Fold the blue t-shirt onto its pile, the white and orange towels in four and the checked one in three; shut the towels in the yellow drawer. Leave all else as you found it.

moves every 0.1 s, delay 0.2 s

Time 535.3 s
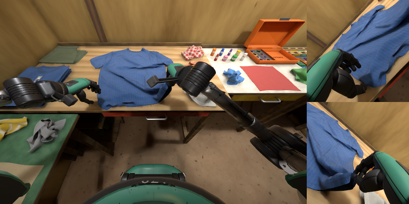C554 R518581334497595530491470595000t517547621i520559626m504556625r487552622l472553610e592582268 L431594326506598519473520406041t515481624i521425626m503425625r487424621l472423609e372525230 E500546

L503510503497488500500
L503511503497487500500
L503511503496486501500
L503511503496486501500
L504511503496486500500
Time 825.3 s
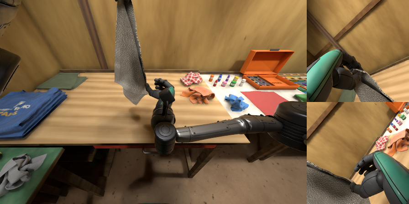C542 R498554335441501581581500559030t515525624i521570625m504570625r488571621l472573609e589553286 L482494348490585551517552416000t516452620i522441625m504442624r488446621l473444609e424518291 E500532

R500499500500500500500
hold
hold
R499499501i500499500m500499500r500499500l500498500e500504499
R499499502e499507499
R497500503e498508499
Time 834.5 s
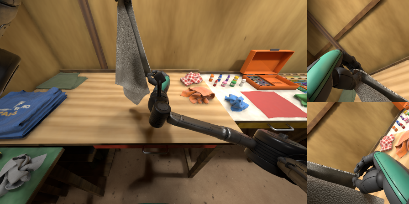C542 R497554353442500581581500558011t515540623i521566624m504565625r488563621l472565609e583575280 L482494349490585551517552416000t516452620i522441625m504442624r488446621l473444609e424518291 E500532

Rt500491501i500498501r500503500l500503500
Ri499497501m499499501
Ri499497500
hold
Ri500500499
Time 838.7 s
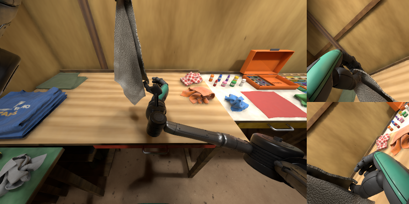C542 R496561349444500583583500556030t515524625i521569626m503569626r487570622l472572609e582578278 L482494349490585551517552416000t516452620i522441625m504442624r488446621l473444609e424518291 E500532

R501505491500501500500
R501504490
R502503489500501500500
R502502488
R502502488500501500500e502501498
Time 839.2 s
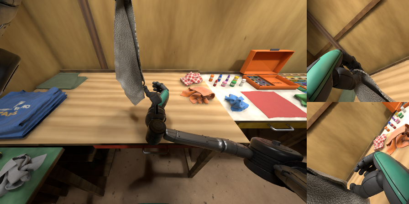C542 R497564344446500584584500554030t515524625i521569626m503569626r487570622l472572609e582580277 L482494349490585551517552416000t516452620i522441625m504442624r488446621l473444609e424518291 E500532

R502501488e502500499
R502500488
R502501489500501500500
R502500490
R502500493
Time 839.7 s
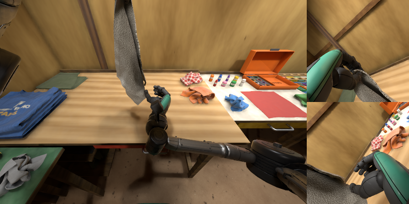C542 R498565338447500585585500553030t515524625i521569626m503569626r487570622l472572609e583581275 L482494349490585551517552416000t516452620i522441625m504442624r488446621l473444609e424518291 E500532

R501500495
hold
hold
hold
hold
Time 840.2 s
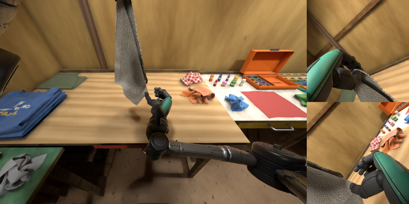C542 R498565335447500585585500553030t515524625i521569626m503569626r487570622l472572609e583582274 L482494349490585551517552416000t516452620i522441625m504442624r488446621l473444609e424518291 E500532

hold
hold
hold
hold
hold
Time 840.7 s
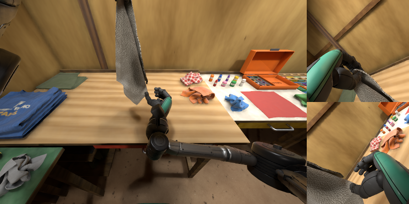C542 R498565335447500585585500553030t515524625i521569626m503569626r487570622l472572609e583582274 L482494349490585551517552416000t516452620i522441625m504442624r488446621l473444609e424518291 E500532

hold
hold
hold
hold
hold
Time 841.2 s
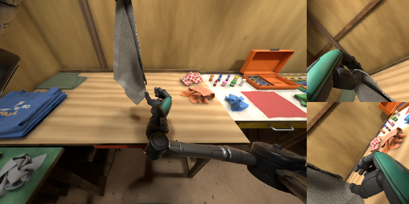C542 R498565335447500585585500553030t515524625i521569626m503569626r487570622l472572609e583582274 L482494349490585551517552416000t516452620i522441625m504442624r488446621l473444609e424518291 E500532

hold
hold
hold
hold
hold
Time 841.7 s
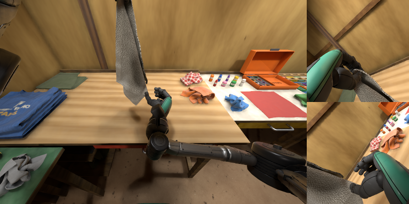C542 R498565335447500585585500553030t515524625i521569626m503569626r487570622l472572609e583582274 L482494349490585551517552416000t516452620i522441625m504442624r488446621l473444609e424518291 E500532

hold
hold
hold
hold
hold
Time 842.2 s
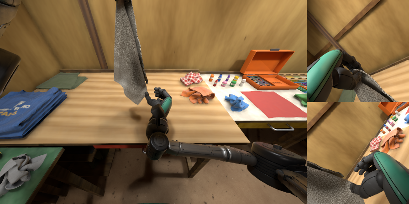C542 R498565335447500585585500553030t515524625i521569626m503569626r487570622l472572609e583582274 L482494349490585551517552416000t516452620i522441625m504442624r488446621l473444609e424518291 E500532

hold
hold
hold
hold
hold
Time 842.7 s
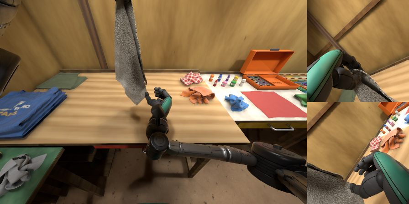C542 R498565335447500585585500553030t515524625i521569626m503569626r487570622l472572609e583582274 L482494349490585551517552416000t516452620i522441625m504442624r488446621l473444609e424518291 E500532

hold
hold
hold
hold
hold
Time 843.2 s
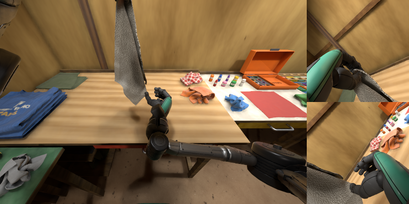C542 R498565335447500585585500553030t515524625i521569626m503569626r487570622l472572609e583582274 L482494349490585551517552416000t516452620i522441625m504442624r488446621l473444609e424518291 E500532

hold
hold
hold
hold
hold
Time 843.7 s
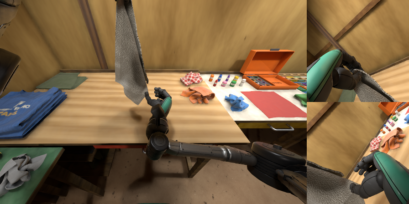C542 R498565335447500585585500553030t515524625i521569626m503569626r487570622l472572609e583582274 L482494349490585551517552416000t516452620i522441625m504442624r488446621l473444609e424518291 E500532

hold
hold
hold
hold
hold
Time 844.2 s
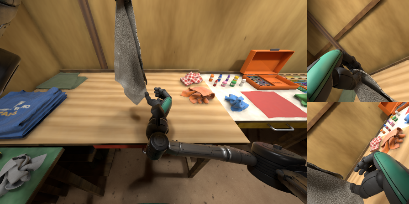C542 R498565335447500585585500553030t515524625i521569626m503569626r487570622l472572609e583582274 L482494349490585551517552416000t516452620i522441625m504442624r488446621l473444609e424518291 E500532

hold
hold
R500499499t500502500i500498500m501498500r500497500l500497500
R499497499t500506499i500496499m501497499e497504497
R498495499500501500500t500503500i500498500r500498500e494507496
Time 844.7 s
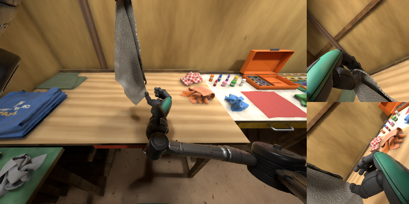C542 R498565335447500585585500553030t515524625i521569626m503569626r487570622l472572609e583582274 L482494349490585551517552416000t516452620i522441625m504442624r488446621l473444609e424518291 E500532

R498493499i500499500r500499500e492507497
R497491498500501500500e492507499
R497490498500502500500e491507499
R497490498e490506499
R497491498500501500500e490506498
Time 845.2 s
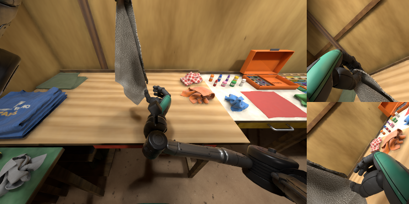C542 R497562335449500586586500551024t515527624i521566626m504566625r488567621l472569609e581585273 L482494349490585551517552416000t516452620i522441625m504442624r488446621l473444609e424518291 E500532

R497491499500501500500e490506498
R497491500501502500500e489505499
R497492502e490505499
R497493503e491505499
R497493504e493502500
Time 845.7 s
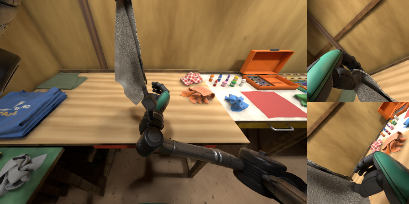C542 R496557335451500587587500549024t515527624i521566626m504566625r488567621l472569609e575588272 L482494349490585551517552416000t516452620i522441625m504442624r488446621l473444609e424518291 E500532

R498494505e495499502
R498495506e496497503
R498497508e497497504
R498498509
R499499509
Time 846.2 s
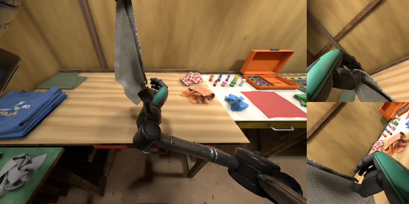C542 R495554338452500587587500548024t515527624i521566626m504566625r488567621l472569609e572589273 L482494349490585551517552416000t516452620i522441625m504442624r488446621l473444609e424518291 E500532

R499498509
R499499509
R499499509
R499500509
R499500508
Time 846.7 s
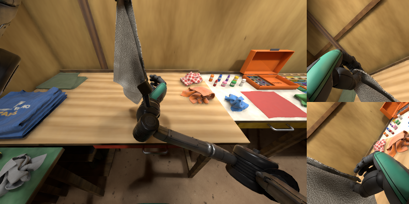C542 R494553343451500587587500549024t515527624i521566626m504566625r488567621l472569609e571588274 L482494349490585551517552416000t516452620i522441625m504442624r488446621l473444609e424518291 E500532

R499499507
R499499506
hold
R500500501
hold
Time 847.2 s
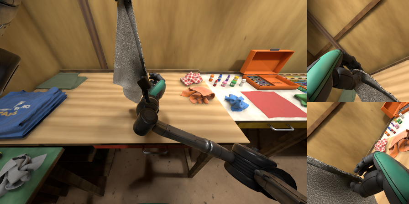C542 R493553347451500587587500549024t515527624i521566626m504566625r488567621l472569609e570587275 L482494349490585551517552416000t516452620i522441625m504442624r488446621l473444609e424518291 E500532

hold
hold
hold
hold
hold
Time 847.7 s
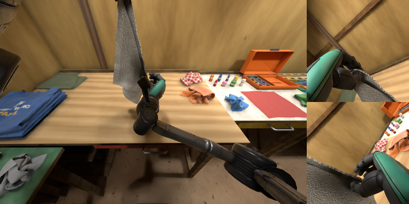C542 R493553347451500587587500549024t515527624i521566626m504566625r488567621l472569609e570587275 L482494349490585551517552416000t516452620i522441625m504442624r488446621l473444609e424518291 E500532

hold
hold
hold
hold
hold
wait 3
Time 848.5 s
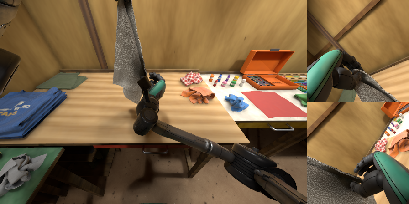C542 R493553347451500587587500549024t515527624i521566626m504566625r488567621l472569609e570587275 L482494349490585551517552416000t516452620i522441625m504442624r488446621l473444609e424518291 E500532

R500499502
R501499504
R501499505
R502499505
R502499505
R502499504t500502500i500498500m500498501r500498500l500498500
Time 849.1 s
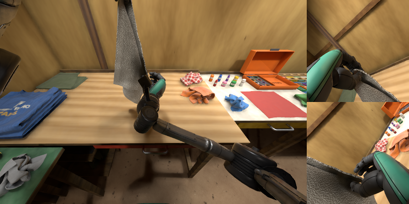C542 R494553349451500587587500549024t515527624i521566626m504566625r488567621l472569609e570587275 L482494349490585551517552416000t516452620i522441625m504442624r488446621l473444609e424518291 E500532

Rt500504499i500497499m499500500r500494500l500494500
R499500499t501510497i500494498m500498499r500494500
R497500498t500503500i500497500m500496500r500497500l501497500
R497500498t501506499i500497500m500497500r500497500l501497500
R497500499t501515495i500492498m500495499e498498503
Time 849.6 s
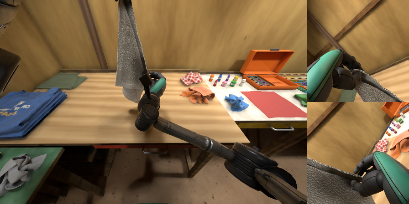C542 R494553350451500587587500549015t515533623i521562624m504565625r488561622l472563609e570586276 L482494349490585551517552416000t516452620i522441625m504442624r488446621l473444609e424518291 E500532

R498500499t503529487i499484494m500491496r500496500l500496500e498497503
R498499498t503527487i499484494
R497499498
R497500498i500485494m500495498r500498500l500498500
R498500499i500484494r500498500l500498500
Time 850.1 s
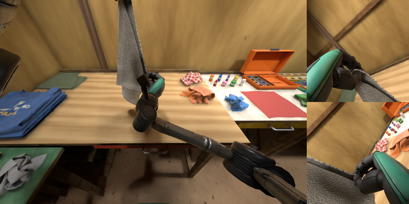C542 R493553349451500587587500549000t515545620i520558624m504557623r488557622l473559609e569586276 L482494348490585551517552416000t516452620i522441625m504442624r488446621l473444609e424518291 E500532

R499500499t504521489i500483493m501494498r500498500l500498500
Rr500498500l500498500
Ri499483493m501493498
Rm500493498
Ri498482493r500499500l500499500
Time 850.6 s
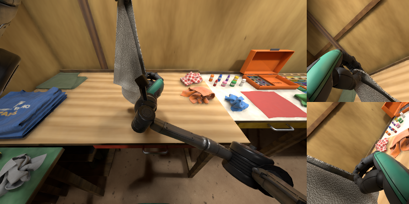C542 R492553349451500587587500549000t515546620i522558625m505557623r488555622l472557609e568586276 L482494349490585551517552416000t516452620i522441625m504442624r488446621l473444609e424518291 E500532

Rt504521489m500493497
Rm500493497r500499500l500499500
Rt504522489i500482493r500499500l500499500
Rm500493497
Ri499481492m501492497r500499500l500499500
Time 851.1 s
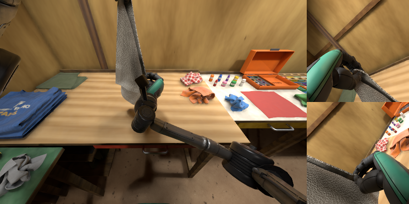C542 R492553349451500587587500549000t514546620i520558625m504556624r488554622l472555609e568586276 L482494349490585551517552416000t516452620i522441625m504442624r488446621l473444609e424518291 E500532

Rt504522488r500499500l500499500
hold
Rr500499500l500499500
Ri500481492
hold
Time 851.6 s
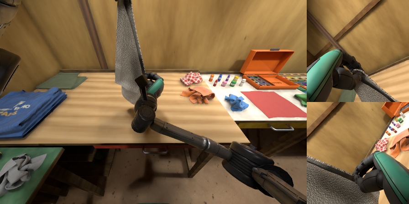C542 R492553349451500587587500549000t514547620i520557625m504556624r488552622l472554609e568586276 L482494349490585551517552416000t516452620i522441625m504442624r488446621l473444609e424518291 E500532

hold
Rt503523488i495484493m500491497r500499500
hold
Rm500491496l500499500
Rt504523488i494484493m501491496r500499500
Ri495483493
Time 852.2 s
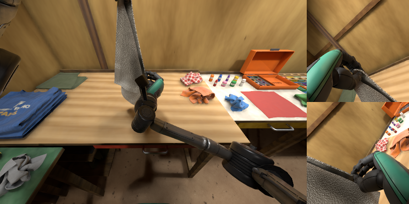C542 R492553349451500587587500549000t515547621i525554625m504555625r488551622l472553609e568586276 L482494349490585551517552416000t516452620i522441625m504442624r488446621l473444609e424518291 E500532

Rt505523487i496482492l500499500
Rt505524487m501491496r500499500l500499500
Rm500490495
Ri492485493l500499500
Rr500499500
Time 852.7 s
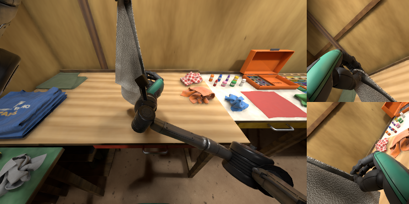C542 R492553349451500587587500549000t516547621i528553625m504556625r488550622l472552609e568586276 L482494349490585551517552416000t516452620i522441625m504442624r488446621l473444609e424518291 E500532

Ri493484493
Ri497482492m502490496
hold
hold
Rm501490495
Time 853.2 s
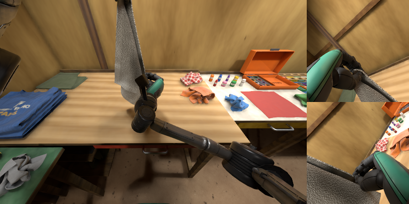C542 R492553349451500587587500549000t512548621i520554625m503555625r488549622l472551609e568586276 L482495349490586551517552416000t516452620i522441625m504442624r488446621l473444609e424518291 E500532

hold
hold
hold
hold
hold
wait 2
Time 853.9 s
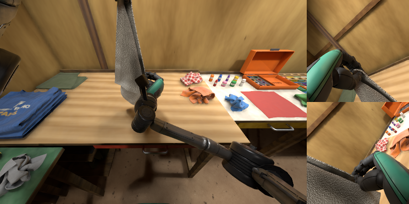C542 R492553349451500587587500549000t514548621i523553625m504555625r488549622l472551609e568586276 L482494349490585551517552416000t516452620i522441625m504442624r488446621l473444609e424518291 E500532

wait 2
R501499500 L499500499500501500500
R502499500502498499500 L498501499500502500500
R504499499504496497500 L496502500500503500500
R506499499505495495500 L495503500500504500500
R507498500507494495500 L494504499500505500500
R507498500508493495500 L494504499500506500500
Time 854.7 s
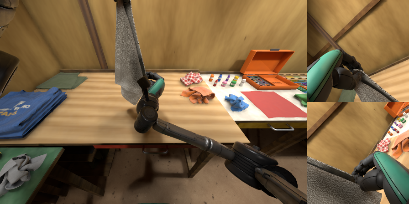C542 R493553349449499586586496551000t514548621i523553625m504555625r488549622l472551609e571586276 L481495348491585551515552416000t516452620i522441625m504442624r488446621l473444609e423519291 E500532

R508498500507493494500 L493504500500506500500e486507496
R508498500507493494500 L493504499500506500500e485506495
R508497500507493493500 L493504499499506500500
R507498500507493492500 L494505500499506500500
R507497500507494492500 L494504500500506500500
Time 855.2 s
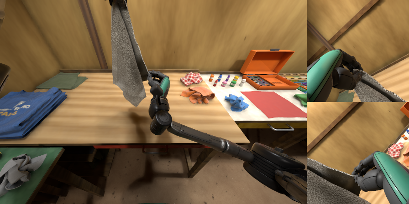C542 R496552349439494579578481559000t514548621i523553625m504555625r488549622l472551609e583583273 L478497348496585552506552415000t516452620i522441625m504442624r488446621l473444609e416523289 E500532

R508497500507494492500 L493504500500506500500
R507496500506494492500 L493503499499506500500
R507495500506494492500 L494504499499506500500
R507495501506494492500 L495504500500505500500
R507496501506494492500 L494504500500505500500
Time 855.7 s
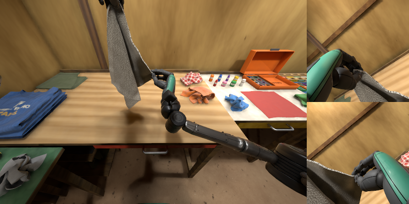C542 R500551348429494570567462564000t514548621i523553625m504556625r488549622l472551609e594577270 L474500348502586551496551414000t516452620i522441625m504442624r488446621l473444609e410527287 E500532

R506496501506494491500e516485495 L495504500500506500500
R506496500506494491500e516484496 L494504500500506500500
R506495500505494491500 L495504499500506500500
R506495501505495491500 L495504500499505500500
R506494501505495491500 L495504500499505500500
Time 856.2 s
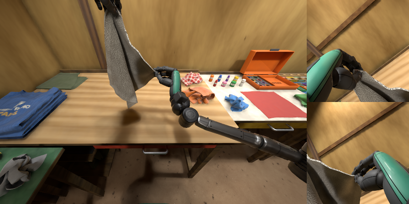C542 R503549349421499561552446566000t513548621i523553625m504556625r488549622l472551609e603570268 L472502349507586551487551415000t516452620i522441625m504442624r488446621l473444609e405532285 E500532

R506495500505494491500 L495505500500506500500
R506494500505494490500 L495504499500506500500
R505494500505495490500 L495504499500506500500
R505494501504496490500 L495505500500506500500
R505494501504495490500 L495506500500506500500
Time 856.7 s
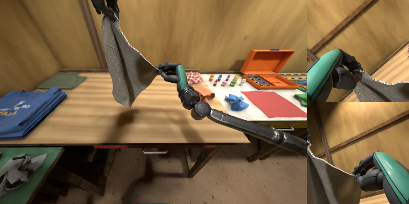C542 R505546348416508553535432565000t513549621i523553625m504556626r488549622l472551609e610564265 L469505348512586549478551417000t516452620i522441625m504442624r488446621l473444609e401535282 E500532

R505493501504495490500t506523487 L495505500499505500500
R505494500504495490500 L496505500499505500500
R505493500504495490500 L496505500500506500500
R505493500503495490500 L496505500500506500500
R504493500503496489500 L496505499500506500500
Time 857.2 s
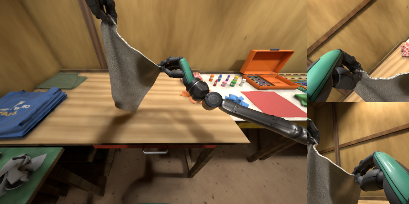C542 R508544349414520547515422561000t513549621i523553625m504556626r488549622l472551609e614558262 L467508348517587547469550419000t516452620i522441625m504442624r488446621l473444609e397539279 E500532

R504493500503496489500 L496506500500506500500
R504493500503496490500 L496506500500506500500
R504493500503496490500 L496506500499506500500
R504492500503495489500 L496506500499506500500
R504492500502495489500 L496506500500506500500
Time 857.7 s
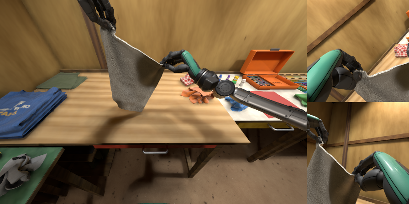C542 R510541349416534541495418557000t513549621i523553625m504556626r488549622l472551609e616553261 L465511349522587545461550423000t516452620i522441625m504442624r488446621l473444609e394543277 E500532

R503492500502496489500 L496506500500507500500
R502492500502497489500 L496507500499507500500
R502492500502497489500 L497507500500507500500
R503491500502496489500 L497507500500506500500
R503491500501496489500 L497507500499506500500
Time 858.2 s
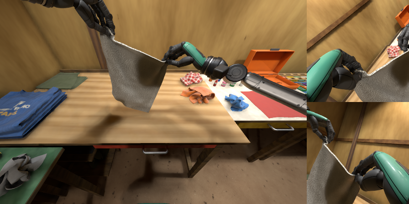C542 R512538349421549537474419552000t513549621i523553625m504556626r488549622l472551609e617549262 L463515348527587541451549428000t516452620i522441625m504442624r488446621l473444609e393546274 E500532

R502491500500497489500 L497507500499507500500
R501491500501497488500 L497508500500508500500e497502496
R502490500501497488500 L497508500500507500500
R501490500500497488500 L498508500500507500500
R501491500500497489500 L499508500500507500500
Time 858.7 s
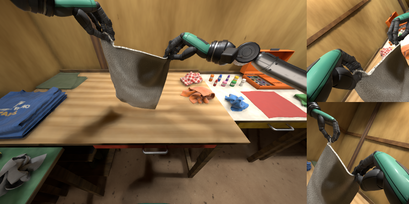C542 R514534349431564533454425548000t513549621i523553625m504557626r488549622l472551609e616544264 L462519348532587537442549435000t516452620i522441625m504442624r488446621l473444609e391548272 E500532

R501491500500497489500 L499508500500508500500
R501490500499498488500 L499509500499508500500
R500490500499498488500 L499508500499508500500
R499492500499499489500 L498507500500507500500
R499493500498501490500e494484506 L498506501500505500500
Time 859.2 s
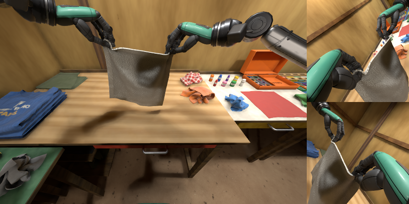C542 R515530349444578530437437546000t513550620i523554625m504557626r488549622l472551609e613538269 L461524348537587532434549443000t516452620i522441625m504442624r488446621l473444609e391551271 E500532

R500494500497504492500e496483503 L499504501500504501500
R500495501497508495500 L499503501
R500497501497510496500 L500501501
R500498501497511496500 L499500502
R500499502497511497500 L499500502
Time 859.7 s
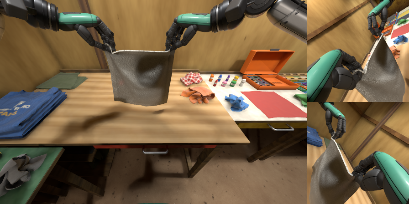C542 R515527349459587528430450552000t513550620i523554626m504557626r488549622l472551609e610530272 L461527349539588528429548449000t516452620i522441625m504442624r488446621l473444609e392553272 E500532

R500499502497511497500 L499500502
R500499501497511496500 L499500502
R500499501497511496500 L499499501
R500499501497510497500 L498499501
R500499501497510497500
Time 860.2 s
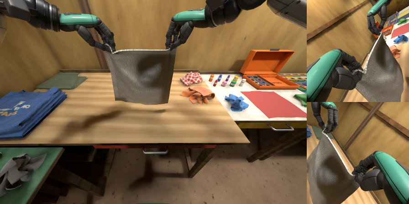C542 R515527350471591530439458568000t514550620i523554626m504557626r488549622l472551609e608525273 L460527350539588528429548449000t516452620i522441625m504442624r488446621l473444609e392553272 E500532

R500499502497509497500 L499500502
R500498501498506498500
R500500500499504498500
hold
R500499500
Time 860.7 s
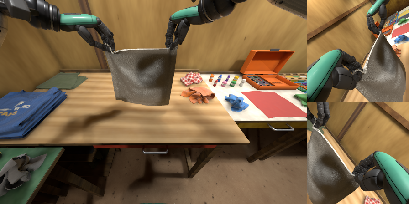C542 R516527351480594529449465579000t514550620i523554626m504557626r488549622l472551609e605521275 L460527351539588528429548449000t516452620i522441625m504442624r488446621l473444609e393553273 E500532

hold
hold
hold
hold
hold
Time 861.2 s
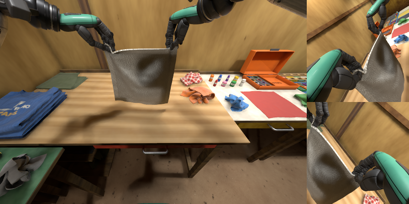C542 R516527351482594529451466580000t514550620i523554626m504557626r488549622l472551609e604520275 L460527351539588528429548449000t516452620i522441625m504442624r488446621l473444609e393553273 E500532

hold
hold
hold
hold
hold
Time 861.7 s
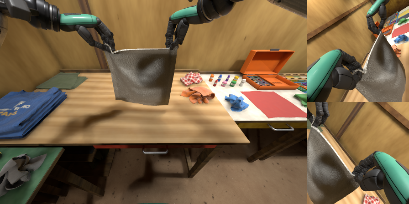C542 R516527351482594529450466580000t514550620i523554626m504557626r488549622l472551609e604520275 L460527351539588528429548449000t516452620i522441625m504442624r488446621l473444609e393553273 E500532

hold
hold
hold
hold
hold
